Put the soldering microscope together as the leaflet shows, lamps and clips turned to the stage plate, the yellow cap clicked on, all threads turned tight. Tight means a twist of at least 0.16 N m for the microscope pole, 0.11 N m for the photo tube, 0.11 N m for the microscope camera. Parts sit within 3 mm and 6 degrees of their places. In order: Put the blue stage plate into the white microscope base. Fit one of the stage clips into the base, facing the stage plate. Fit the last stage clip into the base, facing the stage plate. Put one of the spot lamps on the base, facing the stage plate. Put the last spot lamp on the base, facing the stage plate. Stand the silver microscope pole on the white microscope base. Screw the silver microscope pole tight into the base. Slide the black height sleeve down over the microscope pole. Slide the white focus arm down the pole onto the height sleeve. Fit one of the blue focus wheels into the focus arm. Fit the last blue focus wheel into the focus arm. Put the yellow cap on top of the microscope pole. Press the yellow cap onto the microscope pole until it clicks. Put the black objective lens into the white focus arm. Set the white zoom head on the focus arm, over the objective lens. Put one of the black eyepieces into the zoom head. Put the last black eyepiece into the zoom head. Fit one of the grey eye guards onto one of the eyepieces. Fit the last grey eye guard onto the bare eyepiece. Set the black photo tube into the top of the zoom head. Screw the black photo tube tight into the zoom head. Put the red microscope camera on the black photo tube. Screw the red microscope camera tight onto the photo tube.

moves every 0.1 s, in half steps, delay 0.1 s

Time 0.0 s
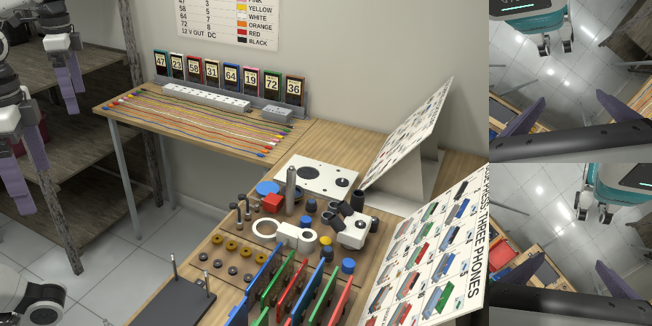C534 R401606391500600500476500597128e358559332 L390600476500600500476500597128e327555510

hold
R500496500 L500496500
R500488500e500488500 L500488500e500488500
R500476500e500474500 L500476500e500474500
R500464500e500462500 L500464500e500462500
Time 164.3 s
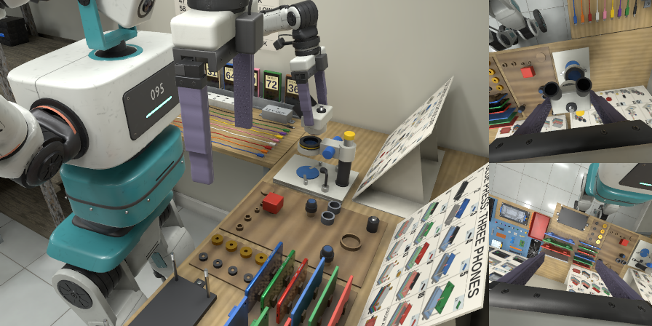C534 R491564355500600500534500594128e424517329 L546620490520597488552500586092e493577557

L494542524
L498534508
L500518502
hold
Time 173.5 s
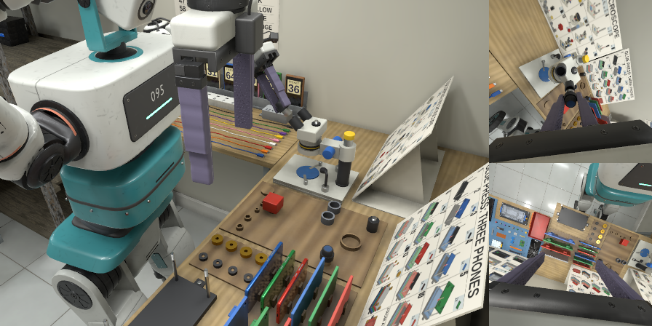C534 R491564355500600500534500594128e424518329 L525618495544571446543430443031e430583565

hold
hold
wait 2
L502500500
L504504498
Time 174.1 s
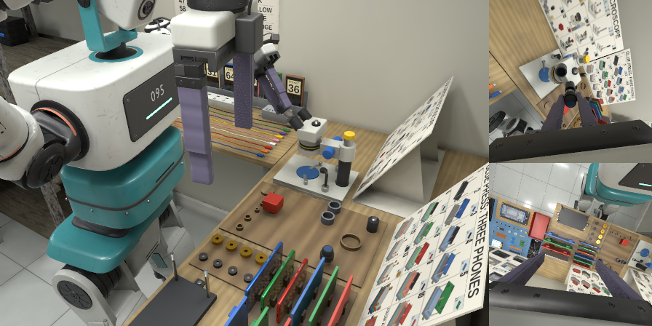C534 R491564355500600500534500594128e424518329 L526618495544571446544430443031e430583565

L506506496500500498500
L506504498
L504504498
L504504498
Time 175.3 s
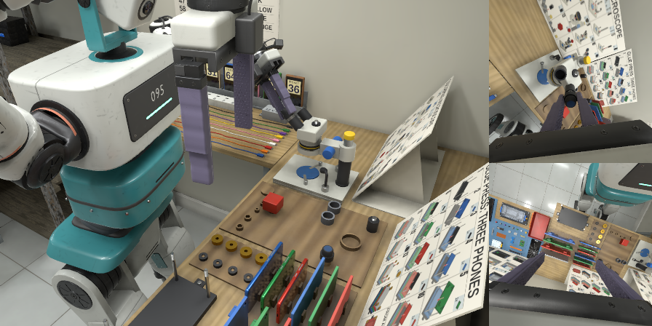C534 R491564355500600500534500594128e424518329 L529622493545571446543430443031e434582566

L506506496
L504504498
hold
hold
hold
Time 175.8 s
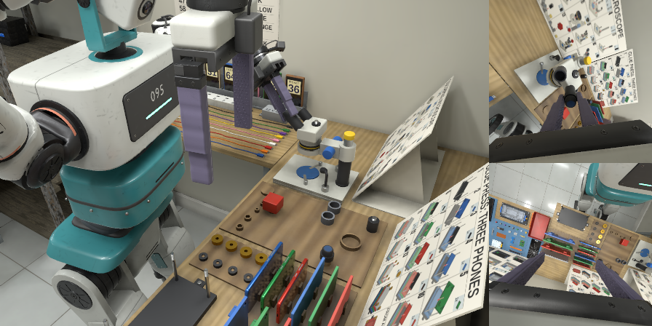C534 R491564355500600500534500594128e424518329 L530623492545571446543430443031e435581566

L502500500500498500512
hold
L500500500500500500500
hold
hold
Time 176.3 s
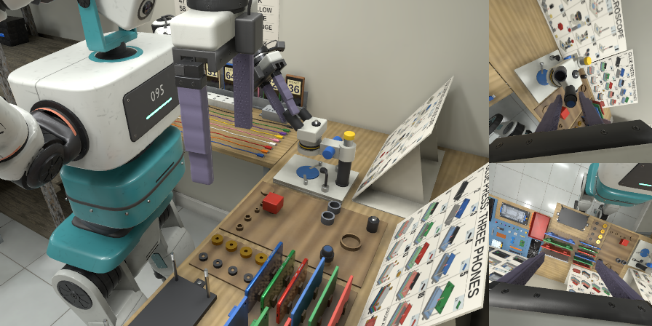C534 R491564355500600500534500594128e424518329 L530623492545571446543430444043e435581566

hold
L496494504
L490482512
L480466522
L472452530502500504500
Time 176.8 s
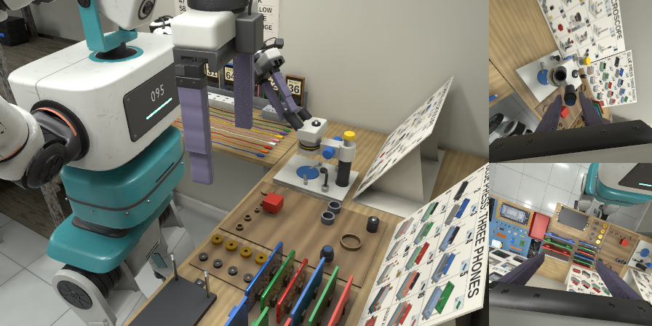C534 R491564355500600500534500594128e424518329 L528619495545571446543430444043e431582565

L474440514502498508500
L486432480502498510500
L497436442504498516500
L511446410504498520500e650470518
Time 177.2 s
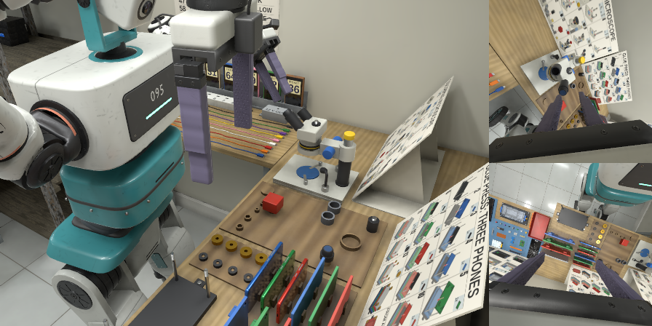C534 R491564355500600500534500594128e424518329 L524605492540576449550435443043e439579567

L519464392504496520500
L525484388506494520500
L525502386506494522500
L525518384506494524500
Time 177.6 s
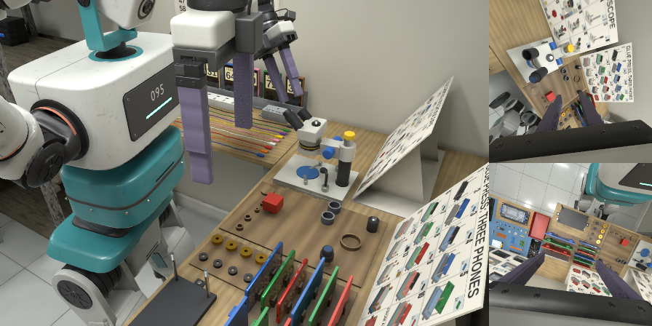C534 R491564355500600500534500594128e424518329 L529600468529584454561447442043e482575562

L527530384506494524500
L527542384508494524500
L525552388510492522500
L523562394510492522500
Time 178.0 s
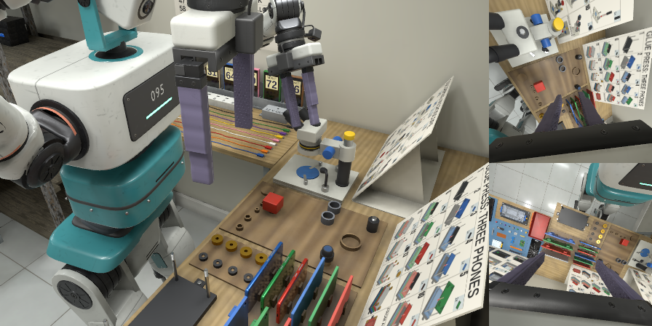C534 R491564355500600500534500594128e424518329 L535609444515591462573463442043e514577538

L523570398508492522500
L523578404508492522500
L521584408510494520500
L521588414510494518500
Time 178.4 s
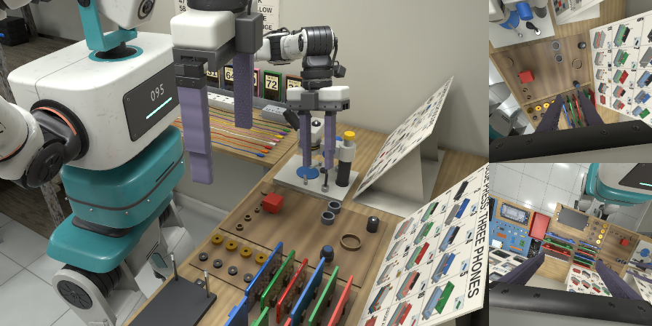C534 R491564355500600500534500594128e424518329 L539625423501595470581482444043e526583513

L521592420510492518500
L519596430508492516500
L515594442508494512500
L512582460506496510500
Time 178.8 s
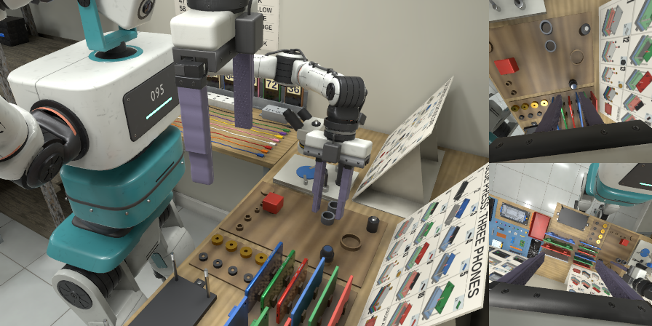C534 R491564355500600500534500594128e424518329 L543645407490597478585497448043e528591493

L508566476502498506500
L504548490
L502530498
hold
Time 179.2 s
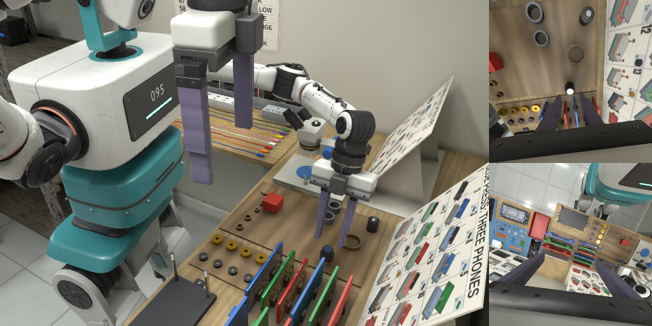C534 R491564355500600500534500594128e424518329 L544656404487597479586500448043e527596489

L502502500500500500500
hold
hold
hold
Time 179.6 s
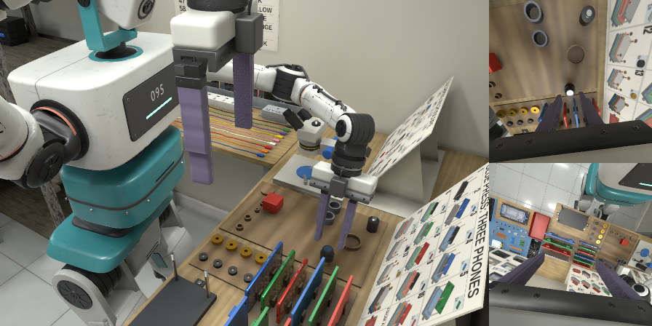C534 R491564355500600500534500594128e424518329 L544657404487597479586500448043e527596489

Le504486500
L500500500e506470506
Le508458504
Le508454500
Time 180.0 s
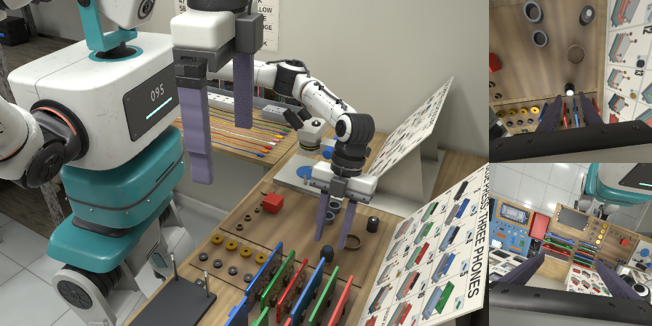C534 R491564355500600500534500594128e424518329 L544657404487597479586500448043e528590489

Le506454500
Le504454500
Le502462500
hold
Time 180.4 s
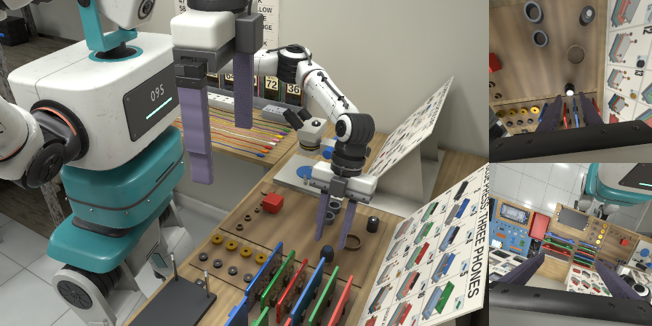C534 R491564355500600500534500594128e424518329 L544657404487597479586500448043e529581489

hold
hold
L498512500
L498526500
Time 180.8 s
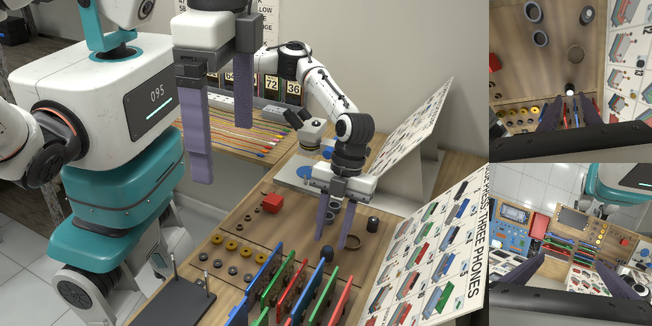C534 R491564355500600500534500594128e424518329 L544658404487597479586500448043e529581489

L500538500
L500544500
L500538500
L500526500
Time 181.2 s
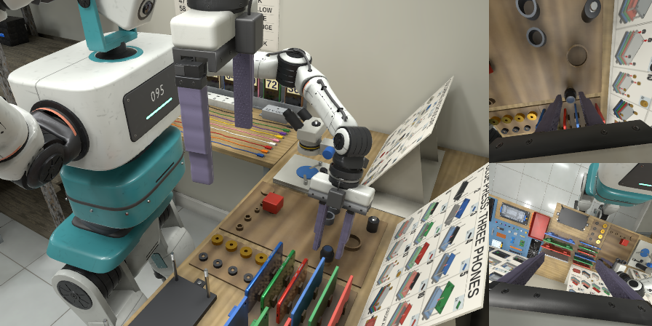C534 R491564355500600500534500594128e424518329 L544666404487597479586500448043e529586488

L500514500
hold
hold
hold
L502500500500500498476
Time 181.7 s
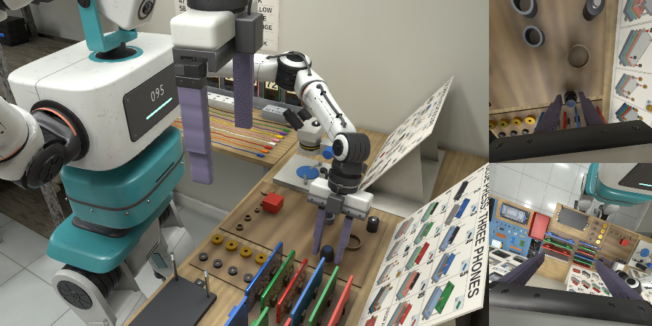C534 R491564355500600500534500594128e424518329 L544668404487597479586500448043e529587488

hold
hold
hold
hold
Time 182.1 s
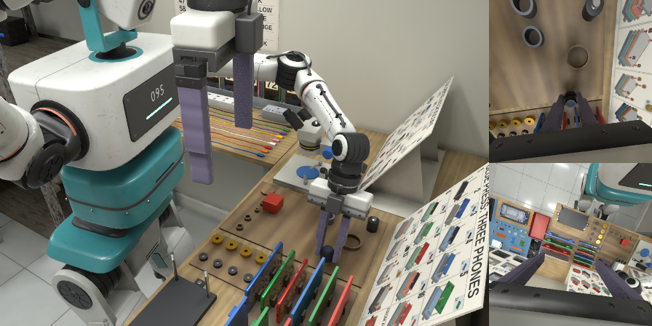C534 R491564355500600500534500594128e424518329 L544668404488597479586499448031e529587488

hold
L498490500
L498474502
L498454510498500498500e502470522
L496434526494500494500e503454548
L495418544492500490500e499452576
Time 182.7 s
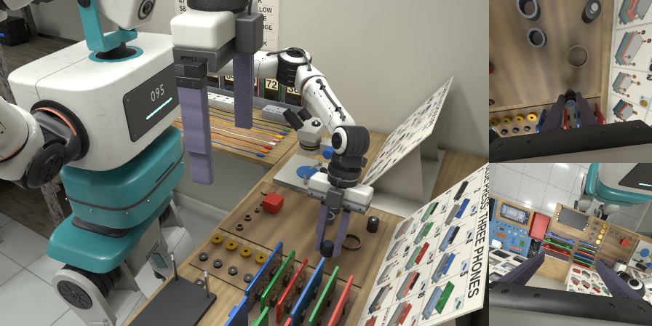C534 R491564355500600500534500594128e424518329 L543661405489597478586498448031e529580493

L491408560492500488500e489454594
L489404572490500486500e479456604
L485406578490500484500e467462614
L485412584490502482500e457470611
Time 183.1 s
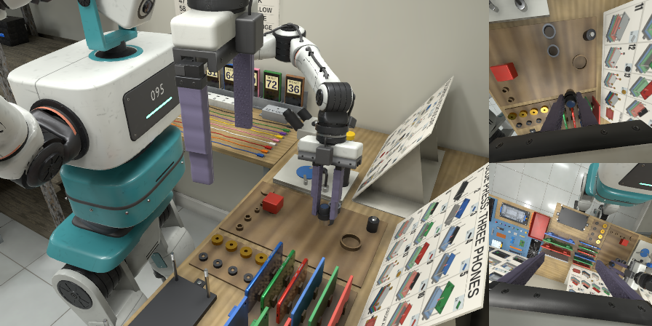C534 R491564355500600500534500594128e424518329 L541641419500595470585484450031e525571516

L485416588488502482500e445480611
L485422594488500482500e431490615
L485428598488500482500e417496613
L483434602490500482500
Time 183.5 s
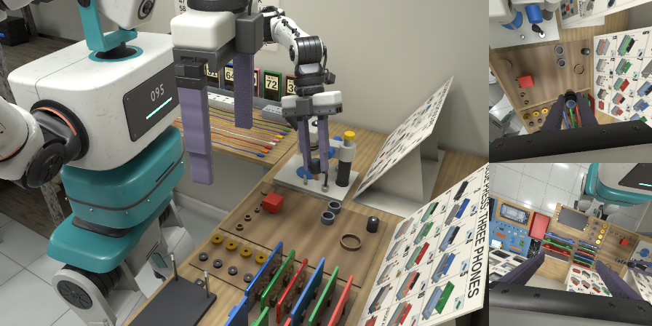C534 R491564355500600500534500594128e424518329 L538623439514591461581467452031e510568541

L483440606490500480500
L483446610490500480500
L483454612490500480500
L483464616490500480500
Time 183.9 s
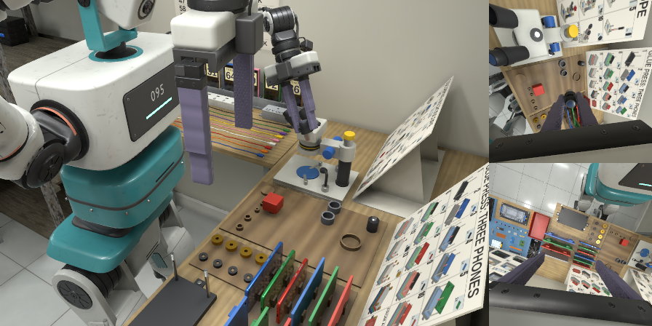C534 R491564355500600500534500594128e424518329 L534610462527584453575451456031e483575562

L483474618490500482500
L483486620490500482500e344568522
L485500622492500482500e352574502
L489514616492500482500e370566484
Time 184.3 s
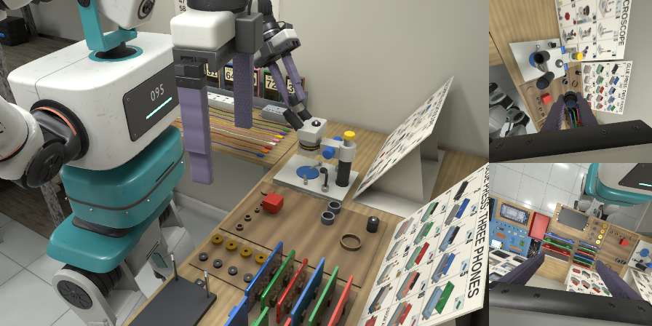C534 R491564355500600500534500594128e424518329 L531606487539575447567437460031e449590567

L495528604494500486500e394554477
L501540580496498488500
L511544552496498492500
L518538524498498494500
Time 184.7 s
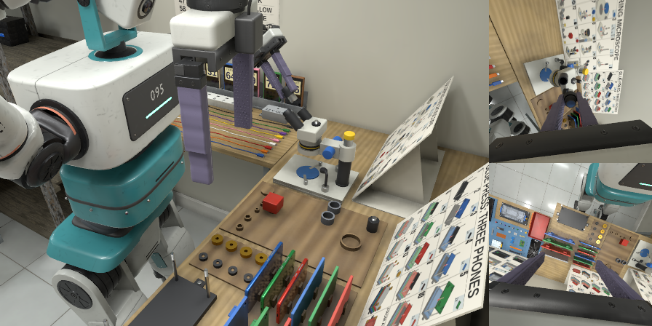C534 R491564355500600500534500594128e424518329 L530612507547567443560428464031e432599563

L518528504
L514518496
hold
hold
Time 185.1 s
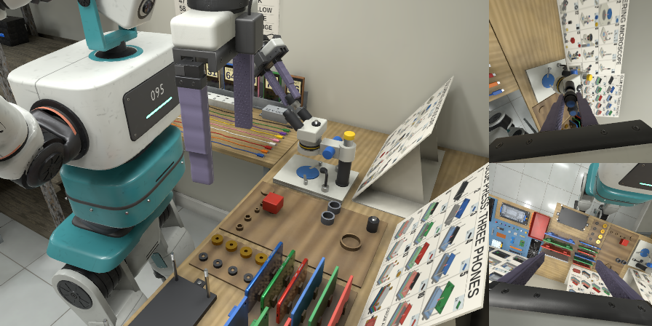C534 R491564355500600500534500594128e424518329 L533618508549566443559427465031e432599563

hold
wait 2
L502500498
L506504496
L506506496
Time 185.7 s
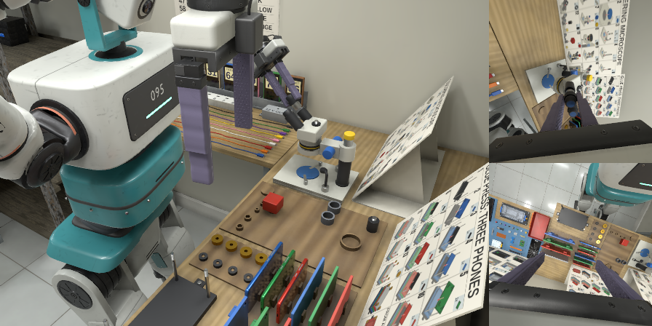C534 R491564355500600500534500594128e424518329 L534618507549566443559427465031e433599563

L506504498
L504504500
L504504498
L504504498
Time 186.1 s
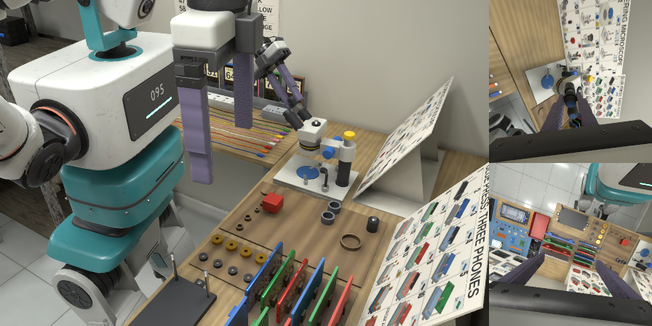C534 R491564355500600500534500594128e424518329 L535619507549566443559427465031e433598563

L502504498
L504504498
L506506496
L508508496
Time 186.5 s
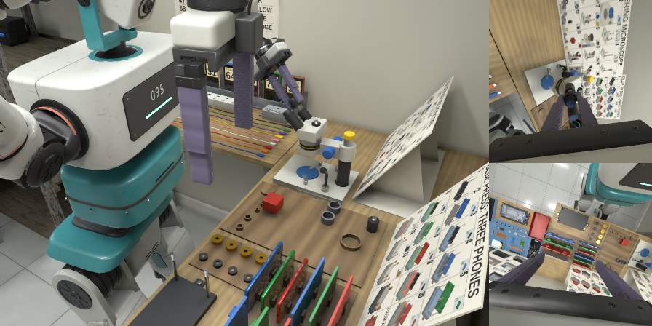C534 R491564355500600500534500594128e424518329 L536620506549566443559427465031e434598563

L506508496
L506506496
L508506496
L508508496
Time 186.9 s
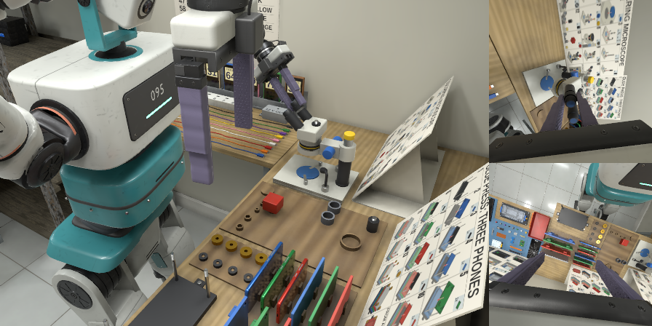C534 R491564355500600500534500594128e424518329 L538622505549566443559427465031e435598564

hold
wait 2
L500500500500500500515
hold
hold
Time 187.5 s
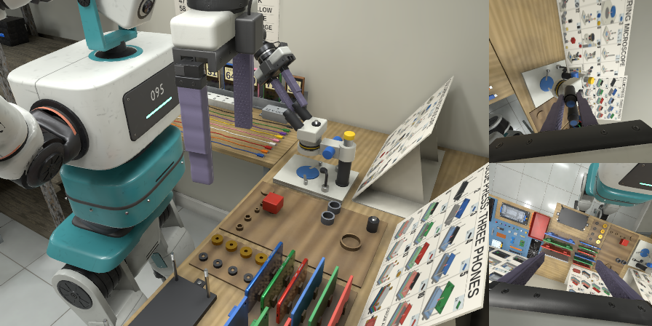C534 R491564355500600500534500594128e424518329 L538622505549566443559427465037e436597564

hold
hold
hold
L496494504e500508498
L488482514
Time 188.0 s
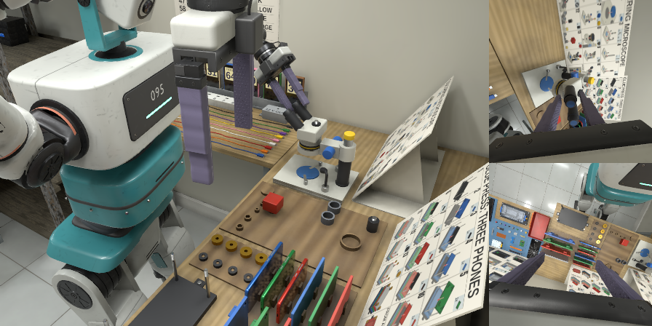C534 R491564355500600500534500594128e424518329 L538622506549566443559427465046e436598564

L480470522502500500500
L476462524504502500500
L484452506510502500500
L502442476516502500500
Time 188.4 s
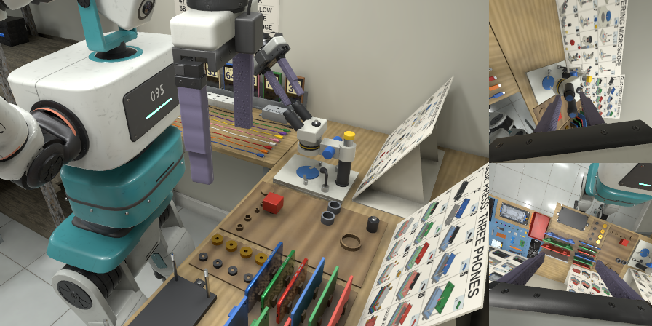C534 R491564355500600500534500594128e424518329 L534614509549568445558428462046e434597564

L519448440524502498500
L535466412532502498500e624440523
L545492397536504498500
L549520393538506498500
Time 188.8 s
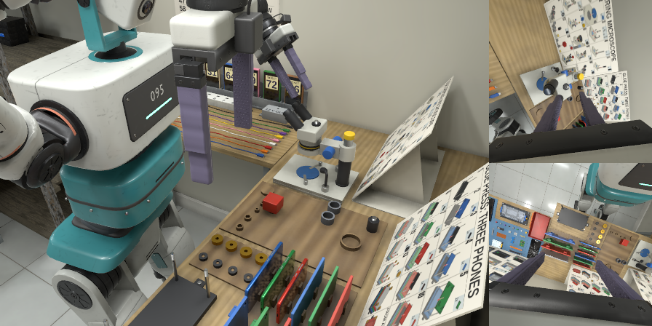C534 R491564355500600500534500594128e424518329 L540606493549578461556438445046e460584568

L545546397538506500500
L541564406540506502500
L539578414540506502500
L535590422540506504500e645472390
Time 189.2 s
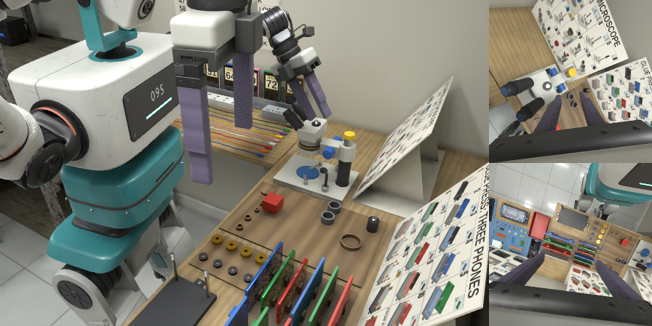C534 R491564355500600500534500594128e424518329 L549619472547587484554458427046e497573554

L533598430540508506500
L531600438538508506500
L525606446536508508500
L521608454532506508500
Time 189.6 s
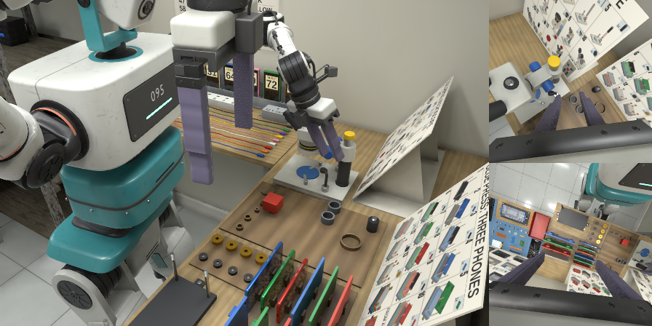C534 R491564355500600500534500594128e424518329 L556641457542590507551483415046e520573527

L518600464526506508500
L512586478520504506500e525528430
L506566490514502504500
L502546498
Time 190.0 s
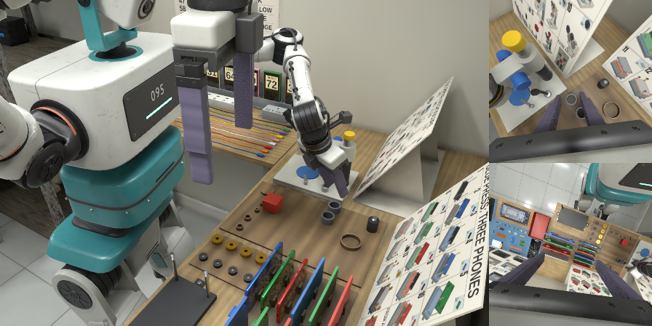C534 R491564355500600500534500594128e424518329 L559659451538590521549500413046e527579510

L502528502
hold
L500502502
hold
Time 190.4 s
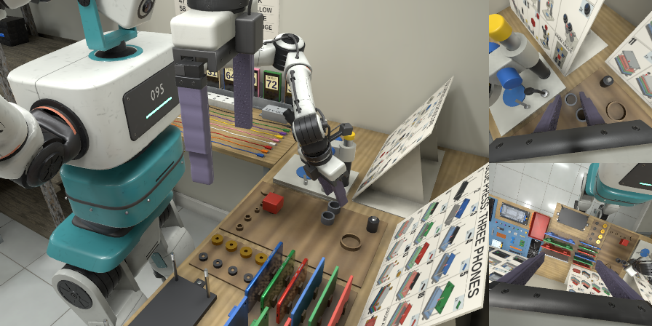C534 R491564355500600500534500594128e424518329 L559663451538590521549500413046e527581509

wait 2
L500510500
L498520500
L498532500
L498536500
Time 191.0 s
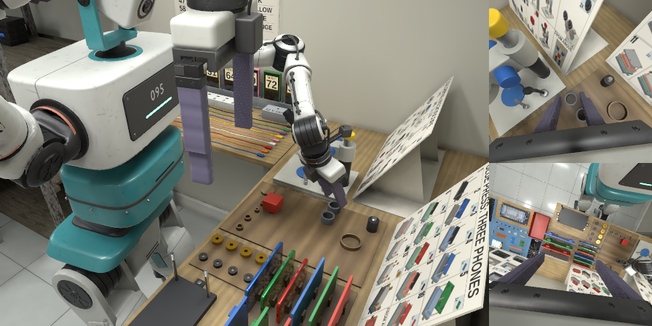C534 R491564355500600500534500594128e424518329 L559665451538590521549500413046e527583509

L498532500
L500522500
L500512500
hold
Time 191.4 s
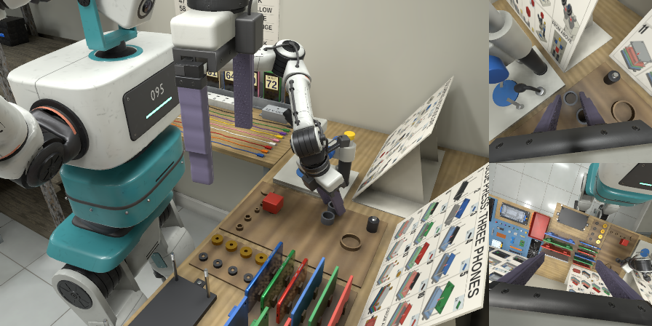C534 R491564355500600500534500594128e424518329 L558672452538590521549500413046e527586508

hold
L500500500500502500476
hold
hold
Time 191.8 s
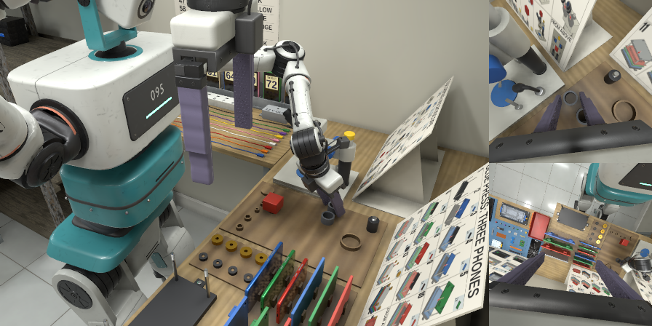C534 R491564355500600500534500594128e424518329 L558672452538590521548500412046e527586508

hold
hold
hold
L500496500
L500484500498496500500
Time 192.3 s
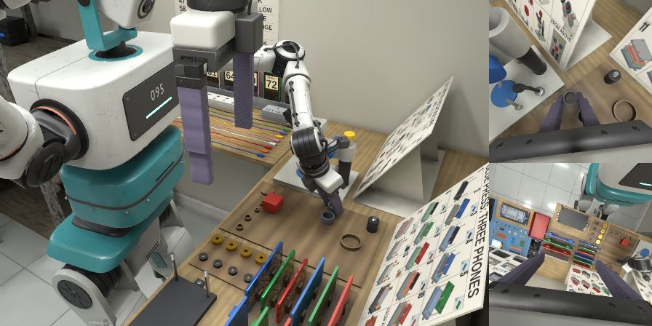C534 R491564355500600500534500594128e424518329 L558672452538590521548500412034e527586508

L498466502494492500500
L494444510486480498500
L488424520478468494500
L482406530470454494500e479460568
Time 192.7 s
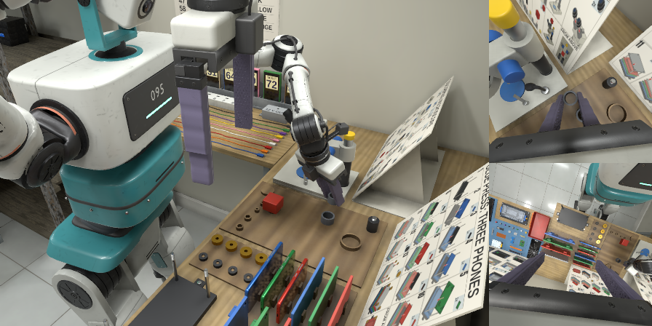C534 R491564355500600500534500594128e424518329 L557660454538591517560490420034e525581515

L476398540464442494500
L473396548458434496500
L471398554456430499500
L469400556456426501500
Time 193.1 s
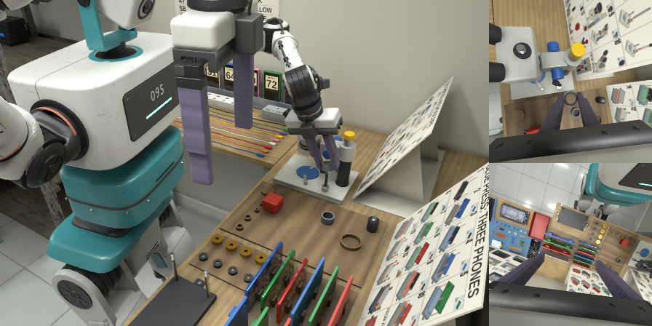C534 R491564355500600500534500594128e424518329 L551637464536593505587469463034e516574534

L465404560456422503500
L461408566454422507500
L459414572454422511500
L457424579456422515500
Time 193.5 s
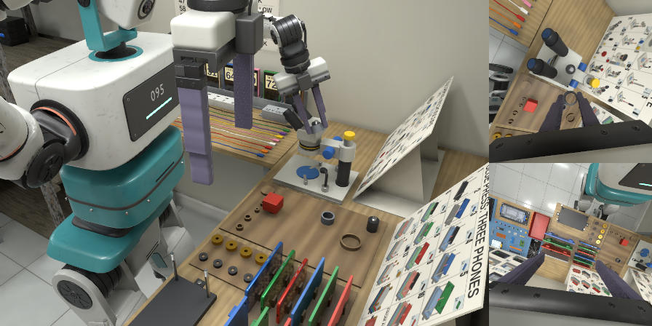C534 R491564355500600500534500594128e424518329 L543617478533594492591470527034e499572552

L455434585458424516500
L451448595460428516500
L451466599462430518500
L457496595466438518500e382540533
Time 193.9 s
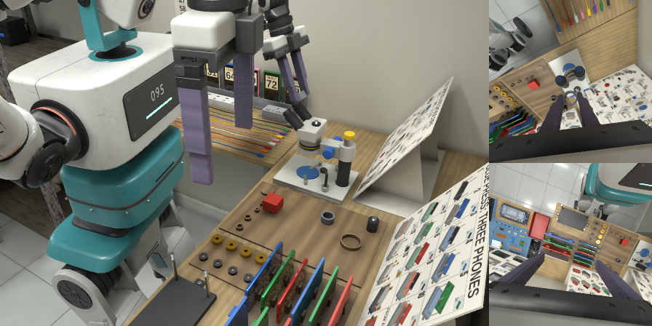C534 R491564355500600500534500594128e424518329 L533606498529594480564496577034e474577565

L467522582472448518500e394544521
L487540554478460514500
L504546526486472510500
L514540506494486506500
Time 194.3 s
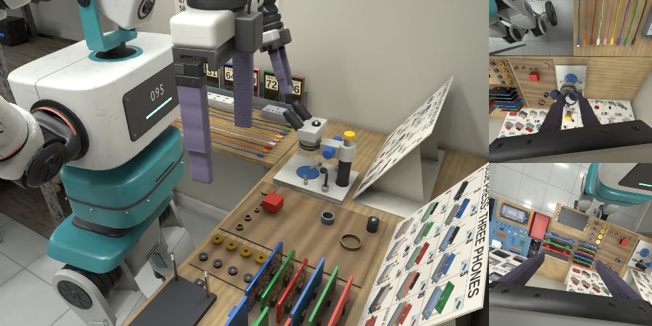C534 R491564355500600500534500594128e424518329 L529613510527592473536517592034e457583568

L516524496498496502500
L510510494
L504502498
hold
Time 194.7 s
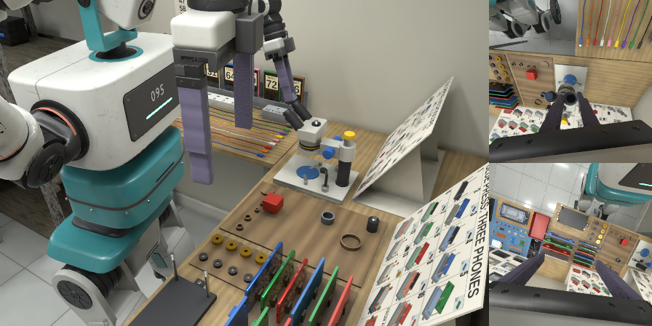C534 R491564355500600500534500594128e424518329 L532616509526592472535518592034e457583568

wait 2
L502502498
L506504498
L508504496
L506504498
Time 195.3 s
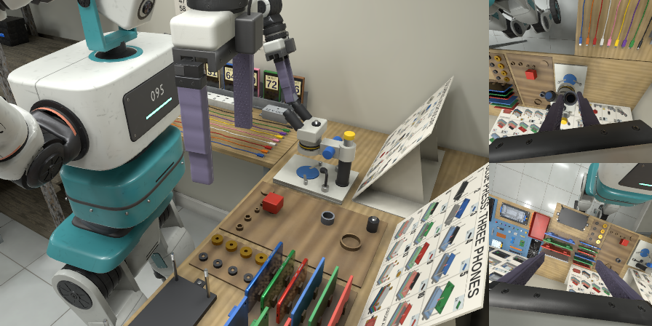C534 R491564355500600500534500594128e424518329 L533617509526592472535518592034e458582568

L504504498
L502504498
L504504498
L504504498
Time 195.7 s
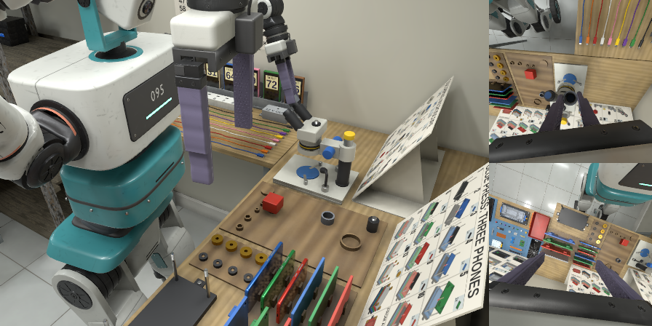C534 R491564355500600500534500594128e424518329 L533618508526592472535518592034e459582568

L504504498
L506506496
L508508496
L506508496
